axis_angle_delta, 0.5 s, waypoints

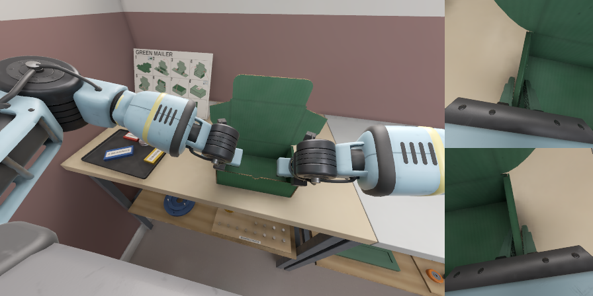R 532 -145 25, 48 -8 -87, 1 -100 10, 15. L 536 85 33, 50 8 -86, -1 -100 -10, 19. Base. Head 12 45. Camera 201 17 438, 69 15 -71, 21 -98 0

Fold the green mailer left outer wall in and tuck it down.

right position: 0.2 -0.2 -1.0; rotation: -0.57 -0.81 -0.09 2.0; gripper: 1.2
left position: 0.1 0.0 0.0; rotation: 0.87 -0.14 0.48 0.7; gripper: 0.9
